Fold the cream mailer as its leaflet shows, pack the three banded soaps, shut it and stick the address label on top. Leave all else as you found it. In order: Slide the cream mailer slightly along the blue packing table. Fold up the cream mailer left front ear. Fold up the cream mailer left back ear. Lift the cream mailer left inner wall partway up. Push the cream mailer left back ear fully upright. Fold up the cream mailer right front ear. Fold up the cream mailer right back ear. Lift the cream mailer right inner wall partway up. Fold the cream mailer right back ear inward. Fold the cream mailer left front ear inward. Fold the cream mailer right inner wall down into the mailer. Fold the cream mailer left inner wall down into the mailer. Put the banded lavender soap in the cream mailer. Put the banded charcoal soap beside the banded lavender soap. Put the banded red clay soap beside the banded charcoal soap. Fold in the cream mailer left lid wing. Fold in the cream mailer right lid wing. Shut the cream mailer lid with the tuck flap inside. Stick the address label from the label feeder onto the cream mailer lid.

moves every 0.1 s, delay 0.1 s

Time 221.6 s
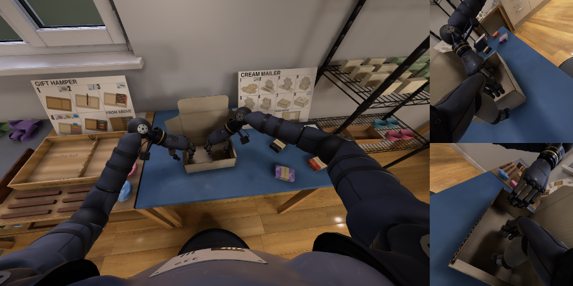C552 R503646349500600498401500484049t516515624i521579625m504579625r488579622l472581610e588587310 L466637334506600500402506483035t515479624i521428625m504428625r488427622l473425609e410619267 E495552

hold
R500498500 L500498500
R500493500e500491501 L500493499e501494498
R500486500e500484500 L500486500e501487498
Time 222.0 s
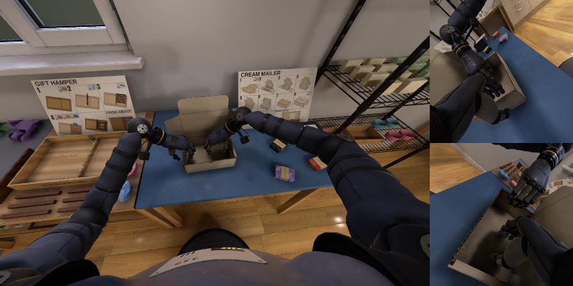C552 R503645349500600498401500483049t516515624i521579625m504579625r488579622l472581610e588587310 L466636334506600500402506483035t515479624i521428625m504428625r488427622l473425609e410619267 E495552

R500480500e500479500 L500481500e500481499
R500476499e501478500 L500476500e499479501
R500475500e501478500 L500475500e499479501
R501478500e500479500 L500478500e500480500
